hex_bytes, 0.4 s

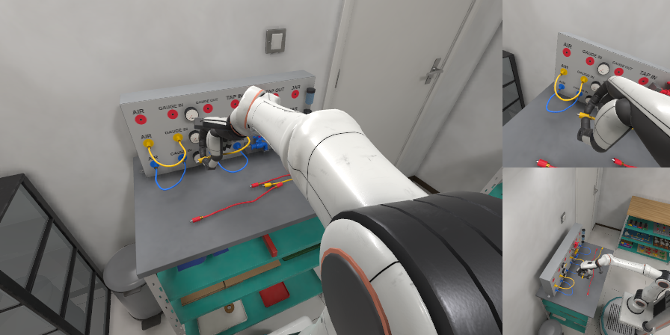R -142 431 571, -35 94 -1, -36 -13 92, 0, tips 24 51 154, 26 79 156, 9 65 89, -14 61 79, -31 59 72. Base. Head -23 38. Camera 586, 0 62 78, 100 0 0

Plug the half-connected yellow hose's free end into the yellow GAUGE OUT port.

7EF9677E970F851B49FF3800800800800800800800800800800800800800800800800800800800800
